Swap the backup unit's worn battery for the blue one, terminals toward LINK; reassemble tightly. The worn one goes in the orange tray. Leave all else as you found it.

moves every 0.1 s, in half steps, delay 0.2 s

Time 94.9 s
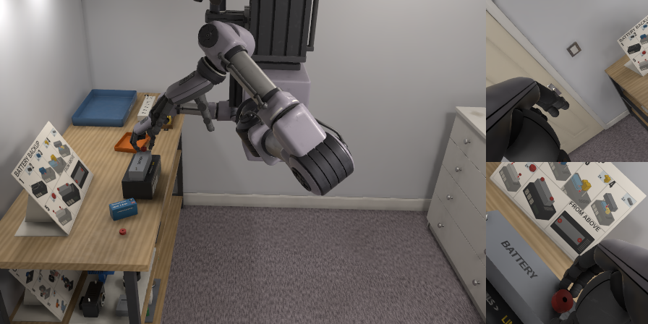C530 R403742682501600501402502482035t515523624i523573625m505572625r489540565l473538558e506693677 L474618483500600500600500503096t515512623i526395624m505394625r484394622l460398603e543607427

R496498495501614502500
R498498496501612502500
R498498496503614501500i500499500
R497498497502612499500t500503500i500495500m500496500
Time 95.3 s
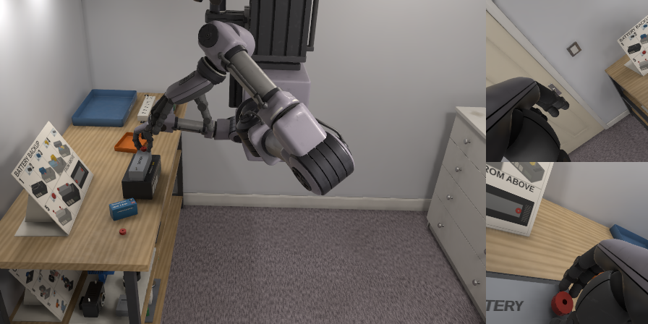C530 R402741681500600499418501557035t515523624i523572625m505572625r489540566l473538559e503706659 L474618483500600500600500503096t515512623i526395624m505394625r484394622l460398603e543607427

R497500497502612499500t500507500m500493500
R499498498502594499500t500509500i500495500m500496500
R498498496502574499500t500503500i500495500m500496500
R497498499502524499500t501497500i500495500m500496500
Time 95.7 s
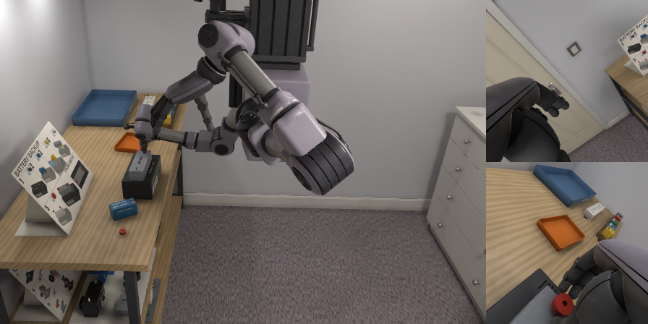C530 R402741681500600499484501599028t515525624i522568625m505568625r489540566l473538559e486709642 L474618483500600500600500503096t515512623i526395624m505394625r484394622l460398603e543607427

R498500501500476500500t501506498i500497499m500497499
R503502501500432500500t502519494i499492497m500493497r500500498l500500498
R502500499500406500500t503531488i499487495m500488494r500500497
R501500502500392500500t503531487i499485494m500487494r500500497l500500497
